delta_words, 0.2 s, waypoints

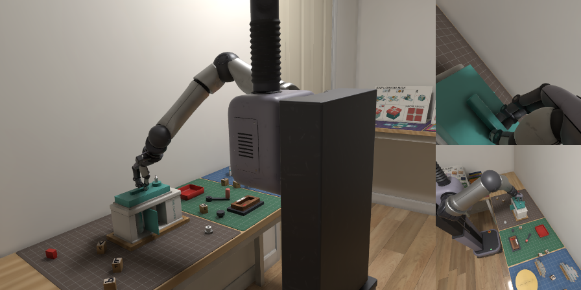R -268 394 1104, 0 100 0, -76 1 65, 7, tips 13 27 104, 20 47 105, 6 47 106, -9 34 54. Base. Camera 552, -1 23 97, 100 5 0

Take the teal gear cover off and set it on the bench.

R right 1 up 11 close 7t502517494i499492497m499490495r500500498 B500500500
